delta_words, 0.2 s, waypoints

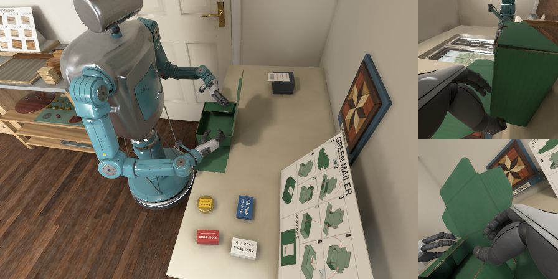R -52 744 706, 17 14 98, 97 -19 -14, 28, tips 20 28 124, 21 72 125, 5 71 125. L 16 746 908, 68 59 -43, 12 50 86, 58, tips 15 -9 124, 22 -79 125, 4 -84 125. Base. Camera 1561, -7 74 66, 100 10 0

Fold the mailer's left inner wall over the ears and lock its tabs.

R left 1 down 4 away 1 tipaway 0 close 17t496510497i500490498m499494499 L down 1 tipaway 0 open 1t500500500i501497500 B500500500
